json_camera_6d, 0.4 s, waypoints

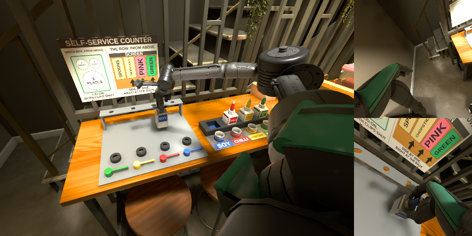R -76 -48 726, -1 80 60, -23 -58 78, 25, tips 16 26 124, 24 66 125, 6 66 126, -10 40 61, -21 39 55. L -492 62 -111, -1 81 59, 71 42 -57, 96, tips 15 12 123, 21 -106 124, 4 -106 125, -13 -107 122, -28 -104 102. Base. Head -45 36. Camera 525, 1 -81 -59
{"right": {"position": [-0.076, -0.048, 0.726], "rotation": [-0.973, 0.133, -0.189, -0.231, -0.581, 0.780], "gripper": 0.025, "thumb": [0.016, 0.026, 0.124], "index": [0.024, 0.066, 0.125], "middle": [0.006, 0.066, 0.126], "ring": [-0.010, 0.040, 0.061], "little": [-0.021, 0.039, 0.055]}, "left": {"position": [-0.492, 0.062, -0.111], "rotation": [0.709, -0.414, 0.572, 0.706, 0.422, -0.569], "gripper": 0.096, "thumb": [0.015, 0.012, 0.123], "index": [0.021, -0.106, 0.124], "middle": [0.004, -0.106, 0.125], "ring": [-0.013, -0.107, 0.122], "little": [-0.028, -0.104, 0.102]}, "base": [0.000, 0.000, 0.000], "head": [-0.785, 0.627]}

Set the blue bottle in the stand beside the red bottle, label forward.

{"right": {"position": [0.024, -0.061, 0.712], "rotation": [-0.974, 0.123, -0.189, -0.225, -0.583, 0.781], "gripper": 0.009, "thumb": [0.017, 0.047, 0.118], "index": [0.023, 0.057, 0.122], "middle": [0.006, 0.054, 0.121], "ring": [-0.009, 0.041, 0.057], "little": [-0.021, 0.040, 0.052]}, "left": {"position": [-0.491, 0.062, -0.111], "rotation": [0.709, -0.413, 0.572, 0.706, 0.423, -0.568], "gripper": 0.096, "thumb": [0.015, 0.012, 0.123], "index": [0.021, -0.106, 0.124], "middle": [0.004, -0.106, 0.125], "ring": [-0.013, -0.107, 0.122], "little": [-0.028, -0.104, 0.102]}, "base": [0.000, 0.000, 0.000], "head": [-0.785, 0.627]}
